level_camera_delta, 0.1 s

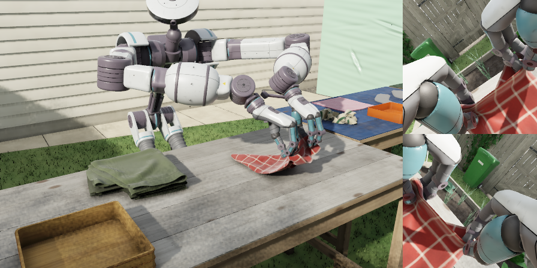R 269 456 1105, 14 98 -15, 82 -20 -54, 0, tips 23 58 152, 30 75 154, 6 59 152. L 373 456 1197, 14 98 -15, -49 21 85, 0, tips 23 -50 151, 29 -70 154, 6 -70 153. Base. Camera 1383, -1 33 94, 100 2 0

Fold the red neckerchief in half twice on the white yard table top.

R504507495500500500500t502525487i499483494m500495497 L504508496500500500500t502477490i500517493m500507496 B500500500
